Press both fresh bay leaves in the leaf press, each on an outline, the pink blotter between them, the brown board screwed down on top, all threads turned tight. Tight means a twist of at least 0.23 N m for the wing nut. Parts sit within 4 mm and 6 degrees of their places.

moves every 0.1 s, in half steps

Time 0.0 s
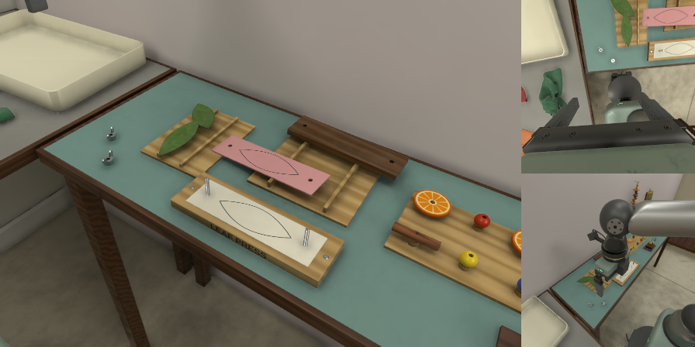C541 R423544376500600500583500444110e414485286

R500500500500500500460
R505502503500500500460
R514506508500500500460
R531518515500500500488
R548530525500498500500
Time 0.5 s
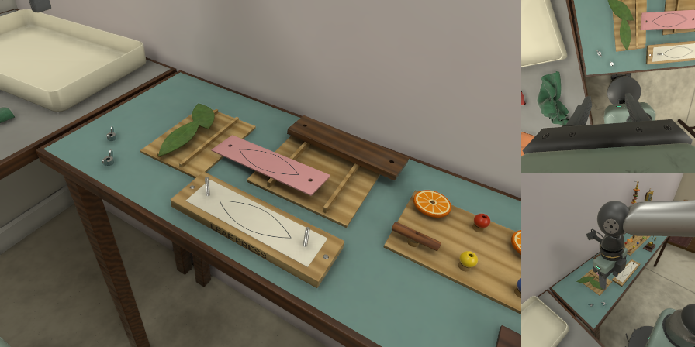C541 R428547379500600500583500444062e415485288

R562542532499496497500
R571556537500496496500
R571568537500496496500
R569574536499494497500
R564580533502494497500
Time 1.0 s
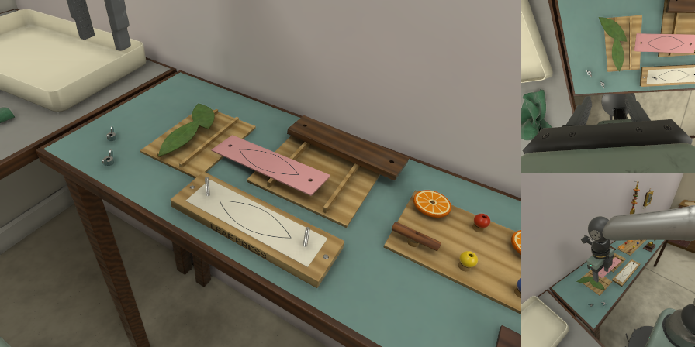C541 R447564389503600499585497448062e417487303

R560582531502496497500
R558584528500496496500
R555588529500494496500
R548588525500494496500
R539586520
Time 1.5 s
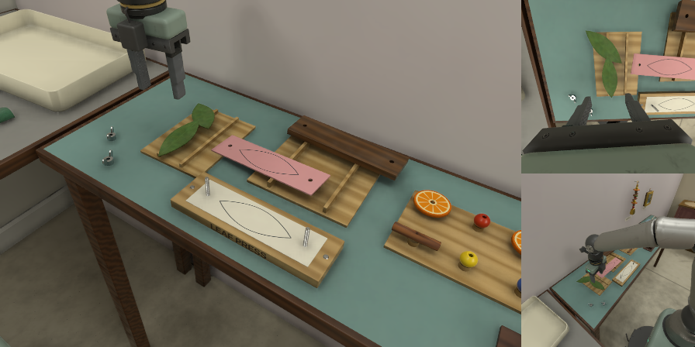C541 R462588396506600499588494452062e423492320

R526578515501498498500
R516566509
R505546503
R502528501
R500514500
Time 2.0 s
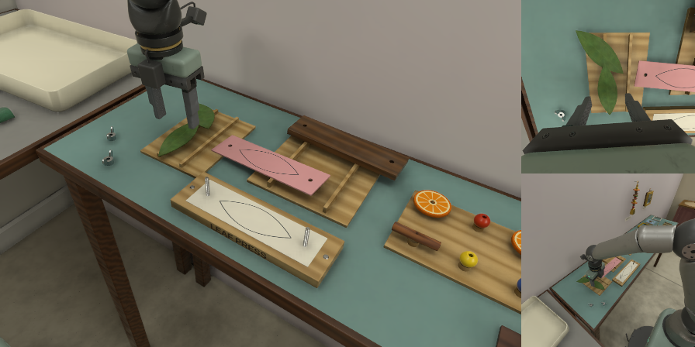C541 R465602398507600500588494453062e426496329

R498506499
hold
R500500500
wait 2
R500502500500500500497
R502510501500500500496
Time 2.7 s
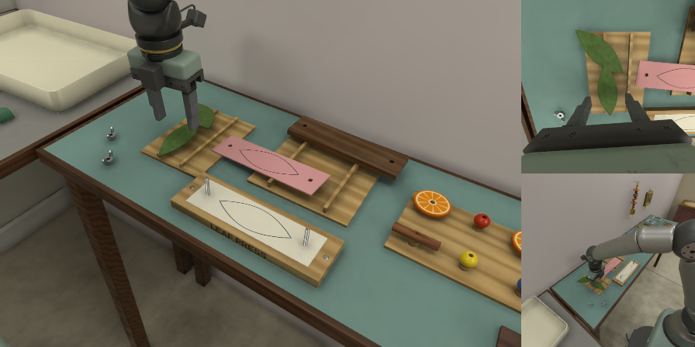C541 R465603398507600500588494453059e426497329

R502522501
R502532501
R502534501
R502526501
R502516501
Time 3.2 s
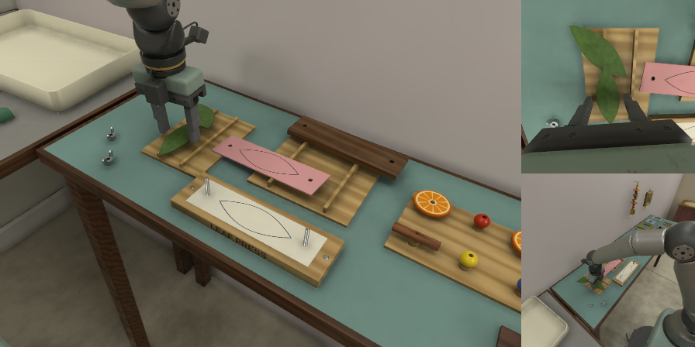C541 R465610398507600500588494453058e427499333

hold
R501504498
R501502498500500500497
R500500500
R500500500500500500497
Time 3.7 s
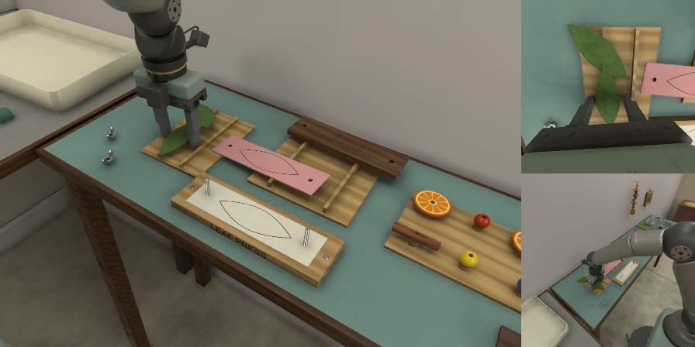C541 R465611398507600500588494452055e427499333

hold
R500500500500500500497
hold
R500500500500500500497
hold
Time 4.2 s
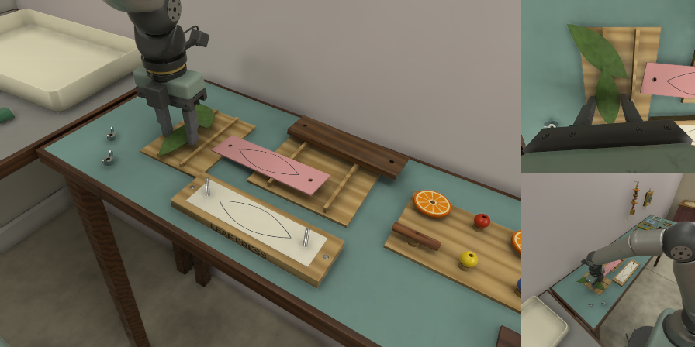C541 R465611398507600500588494453046e427499333

R500500500500500500497
hold
R500500500500500500497
hold
hold
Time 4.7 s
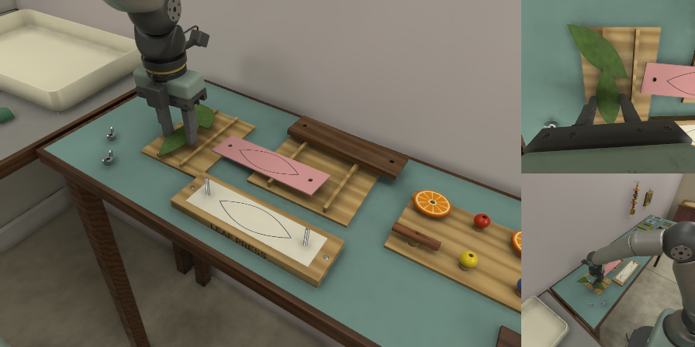C541 R465611398507600500588494453042e427499333

R500488500500500500496
R500474500500498500509
R502452497500496500500
R508436491499490502500
R522436469497470501509
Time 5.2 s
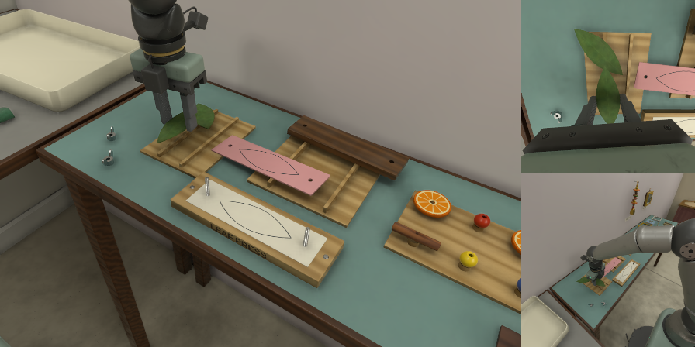C541 R466601397506600500590495456042e427496328

R535448449496450503500
R543466435496440503509
R548482431496436503500
R549494429496434503500
R550498427498434503500
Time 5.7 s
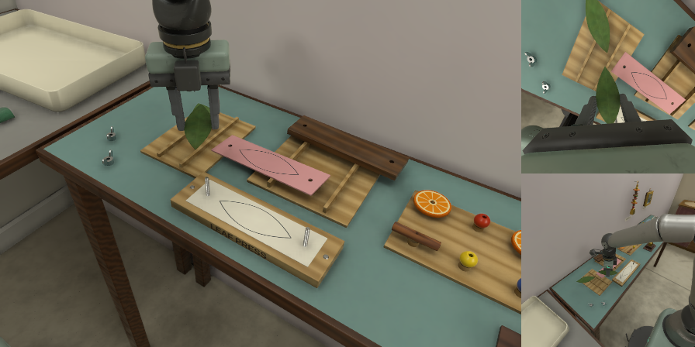C541 R478593380504600500599496510042e430491315

R550500427498434503500
R550500427498434503500
R549502429496434503500
R550504427497436501500
R550512427499440502500
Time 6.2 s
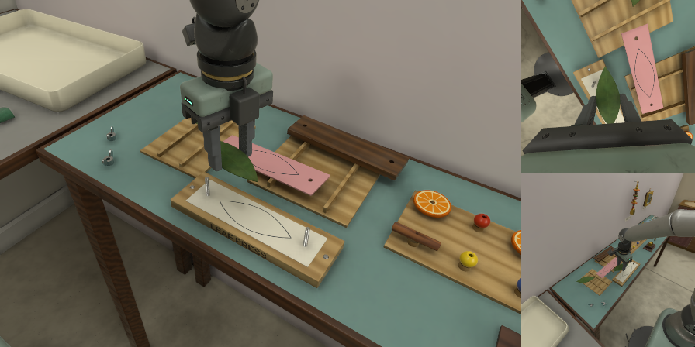C541 R492594360501600500575499566042e433489306

R548522431501448503500
R535542451499468502500
R516556475
R505558491e520512525
R502546497501500498500
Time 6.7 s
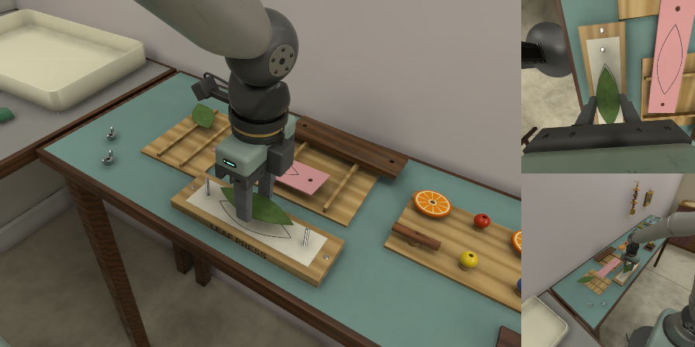C541 R499605348500600500556501583042e440492308

R500532500
R502518501
R499508502
hold
hold
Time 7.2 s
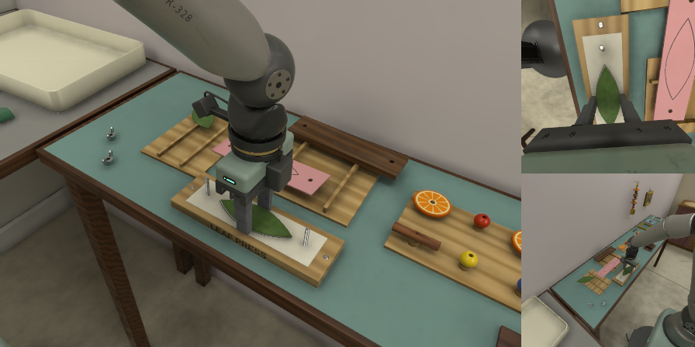C541 R499610348500600500556500583042e442493310

hold
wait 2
R497498501500498500500
hold
R499500502500500500510
R500500500
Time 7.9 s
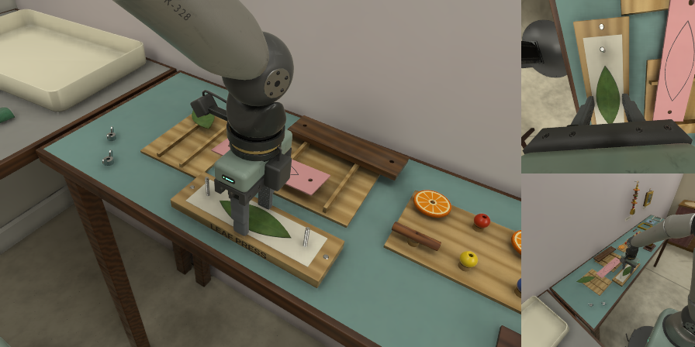C541 R499610349500600500555500583052e441493310

hold
hold
hold
R500492500
R500478500
R501458503
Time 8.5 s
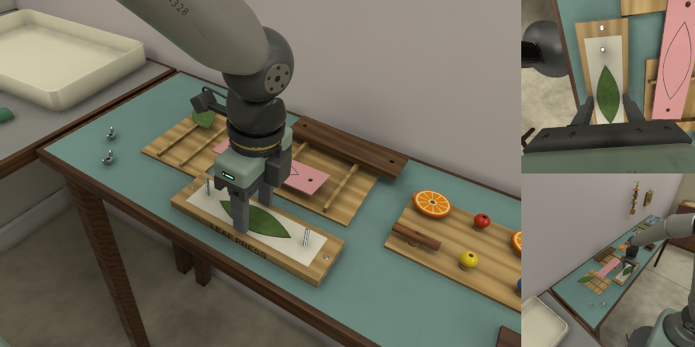C541 R499607348500600500556500583052e440492309

R501442510
R506438538497504496500
R511446566496506495524
R514468586497506494500
R515488593497506494500
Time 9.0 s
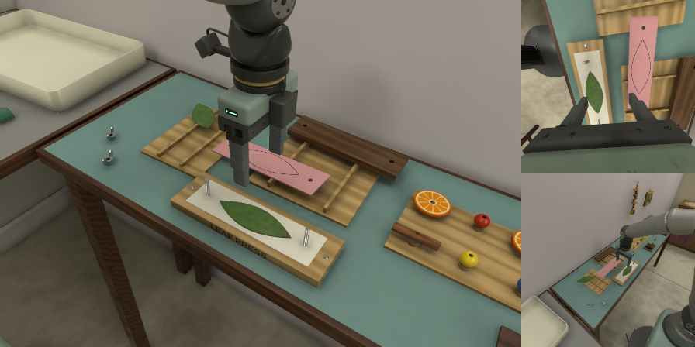C541 R501593361504600498558500581076e438492311

R513502592497506494500
R512512580497506494500
R510522560
R505528540499502497500
R504524518
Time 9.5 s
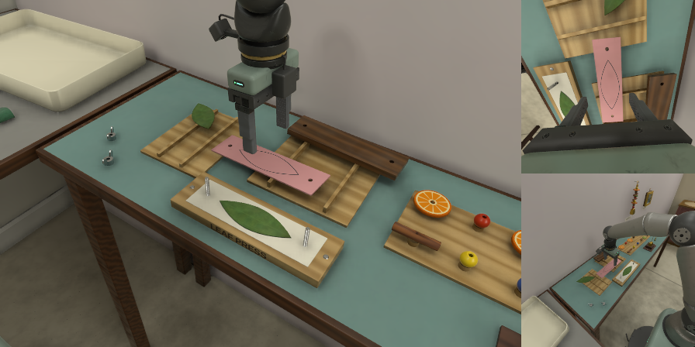C541 R504597380508600495562499578076e444499324

R501518507
R500510500
R500504500
hold
hold
hold
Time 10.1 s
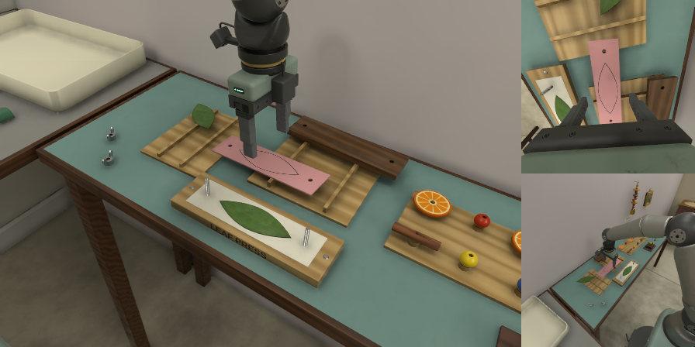C541 R504600381508600495562499578076e444500326

R501508498500500500496
R501518498
R503530499
R503536499
R503536499
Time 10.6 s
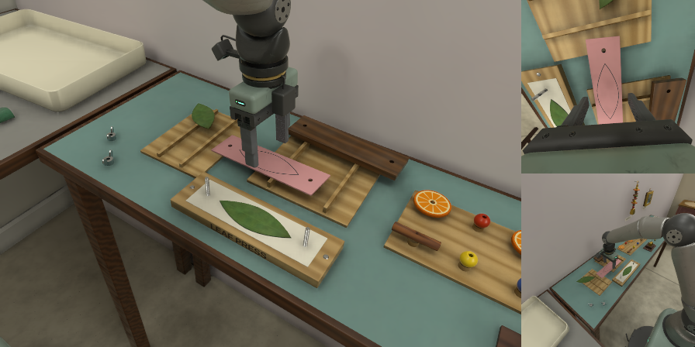C541 R504606381508600495562499578072e446501327

R503530499
R501520498
R501510498
R500504500
R500502500
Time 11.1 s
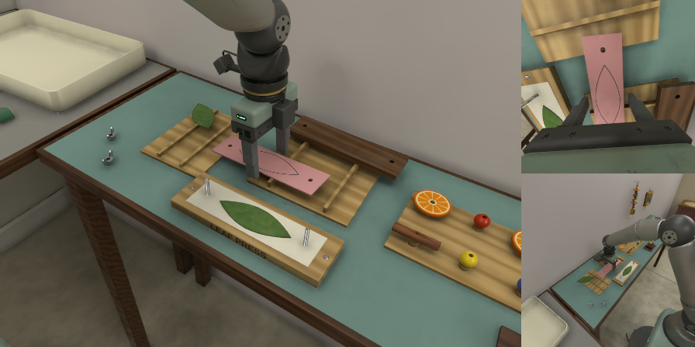C541 R505611381508600495562499578072e448503329

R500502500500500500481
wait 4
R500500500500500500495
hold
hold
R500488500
